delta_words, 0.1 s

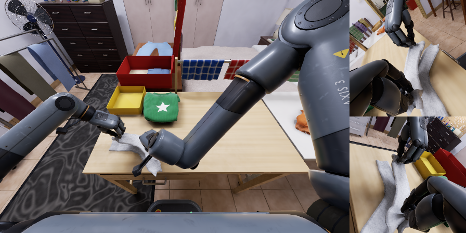R -100 476 215, 0 100 1, -60 -1 80, 0, tips 16 50 119, 24 55 124, 6 55 123, -13 53 120. L -269 479 290, 2 100 0, -100 2 -5, 0, tips 18 -46 120, 25 -60 125, 6 -57 124, -13 -52 121. Base. Head 0 50. Camera 1350, 0 77 64, 100 0 0

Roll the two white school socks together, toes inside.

R left 1 down 2 near 6 cw 2t505519489i499484493m500493497r500500500 L down 2 near 2 cw 2t503477488i498521491m500509495r500500500 B500500500
